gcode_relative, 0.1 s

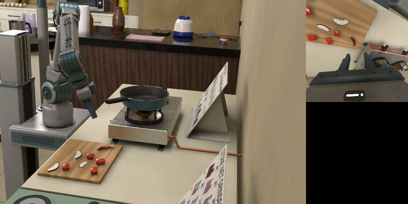R 352 -306 176, 27 27 -92, -44 89 13, 42. Base. Camera 862 -1668 719, -19 93 -32, 98 22 4

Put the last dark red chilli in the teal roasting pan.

G91 G1 X4.2 Y1.8 Z-24.3 A-0.7 B-2.2 C2.4 S41.7
